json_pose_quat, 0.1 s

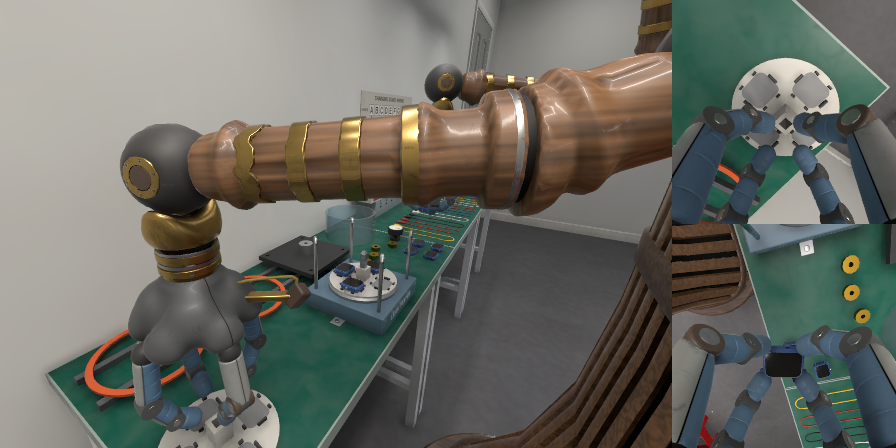R 366 -212 987, 1 -1 -100, 53 -85 1, 44, tips 0 -32 178, 31 0 178, 0 32 178, -32 -1 178. L 433 392 872, 0 0 -100, -99 14 0, 34, tips 0 27 179, 27 0 179, 0 -27 179, -27 0 179. Camera 155 545 1205, 51 -79 -34, -84 -55 1
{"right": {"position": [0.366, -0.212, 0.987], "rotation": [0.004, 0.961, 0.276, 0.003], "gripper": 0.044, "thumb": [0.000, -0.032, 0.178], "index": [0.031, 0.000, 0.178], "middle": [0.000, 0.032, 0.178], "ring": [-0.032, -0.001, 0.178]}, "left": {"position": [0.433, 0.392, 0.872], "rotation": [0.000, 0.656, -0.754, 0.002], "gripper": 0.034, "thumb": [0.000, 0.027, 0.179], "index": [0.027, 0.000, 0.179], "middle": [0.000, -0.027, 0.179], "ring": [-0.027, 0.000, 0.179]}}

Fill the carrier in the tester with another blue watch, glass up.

{"right": {"position": [0.370, -0.172, 1.001], "rotation": [0.000, 0.876, 0.483, -0.001], "gripper": 0.029, "thumb": [0.000, -0.026, 0.175], "index": [0.021, 0.002, 0.174], "middle": [0.001, 0.022, 0.174], "ring": [-0.021, -0.002, 0.173]}, "left": {"rotation": [0.000, 0.656, -0.755, 0.002], "gripper": 0.035}}
